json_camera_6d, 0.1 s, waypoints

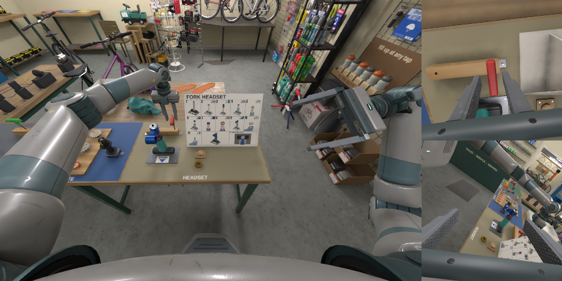R 273 -45 411, -96 24 15, -19 -94 26, 128. L -227 -131 816, 0 64 77, 100 -4 3, 42. Base. Head 0 50. Camera 676, 0 -64 -77
{"right": {"position": [0.273, -0.045, 0.411], "rotation": [-0.204, -0.225, -0.953, -0.194, -0.945, 0.265], "gripper": 0.128}, "left": {"position": [-0.227, -0.131, 0.816], "rotation": [-0.053, -0.767, 0.639, 0.999, -0.041, 0.034], "gripper": 0.042}, "base": [0.000, 0.000, 0.000], "head": [0.000, 0.871]}

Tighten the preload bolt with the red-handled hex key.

{"right": {"position": [0.272, -0.046, 0.411], "rotation": [-0.205, -0.224, -0.953, -0.195, -0.945, 0.264], "gripper": 0.128}, "left": {"position": [-0.226, -0.121, 0.827], "rotation": [-0.015, -0.767, 0.641, 1.000, -0.011, 0.010], "gripper": 0.042}, "base": [0.000, 0.000, -0.001], "head": [0.012, 0.864]}
